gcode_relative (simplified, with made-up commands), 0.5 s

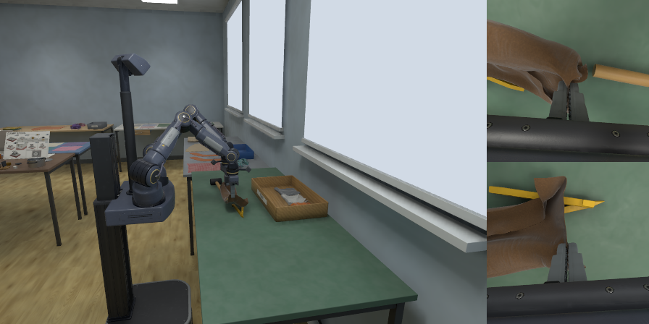R 493 -90 111, 0 0 -100, 1 -100 0, 2. L 492 122 110, 0 0 -100, -21 98 0, 2. Base. Camera 260 -1587 688, 19 95 -25, 98 -19 0

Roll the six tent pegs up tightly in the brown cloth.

T1 G91 G1 X-2.9 Y-15.9 Z-3.3 A0.0 B0.0 C0.0 S0.0
T2 G91 G1 X-2.6 Y-16.2 Z-2.3 A0.0 B0.0 C0.0 S0.0
